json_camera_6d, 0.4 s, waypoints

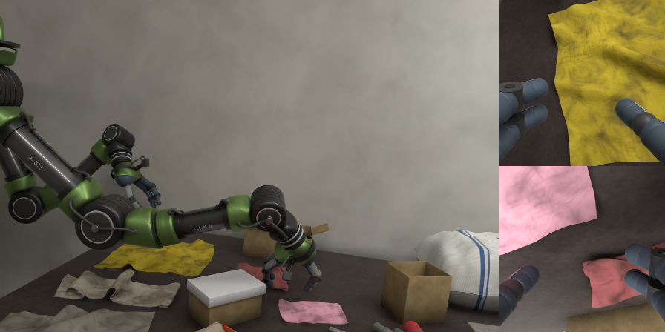R 94 275 975, -6 79 61, -97 -19 14, 70, tips 0 -44 146, 12 43 147, -12 43 147. L -302 121 1244, 55 83 10, -25 28 -92, 54, tips 0 36 146, 12 -35 147, -12 -35 147. Camera 444, 8 -99 -14
{"right": {"position": [0.094, 0.275, 0.975], "rotation": [-0.227, 0.588, -0.776, -0.972, -0.185, 0.144], "gripper": 0.070, "thumb": [0.000, -0.044, 0.146], "index": [0.012, 0.043, 0.147], "middle": [-0.012, 0.043, 0.147]}, "left": {"position": [-0.302, 0.121, 1.244], "rotation": [0.797, -0.480, -0.366, -0.254, 0.283, -0.925], "gripper": 0.054, "thumb": [0.000, 0.036, 0.146], "index": [0.012, -0.035, 0.147], "middle": [-0.012, -0.035, 0.147]}}

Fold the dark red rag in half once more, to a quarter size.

{"right": {"position": [0.088, 0.258, 0.984], "rotation": [-0.211, 0.517, -0.829, -0.975, -0.173, 0.140], "gripper": 0.066, "thumb": [0.000, -0.039, 0.145], "index": [0.012, 0.039, 0.146], "middle": [-0.012, 0.039, 0.146]}, "left": {"position": [-0.303, 0.121, 1.243], "rotation": [0.798, -0.479, -0.367, -0.255, 0.284, -0.924], "gripper": 0.055, "thumb": [0.000, 0.036, 0.146], "index": [0.012, -0.036, 0.147], "middle": [-0.012, -0.036, 0.147]}}
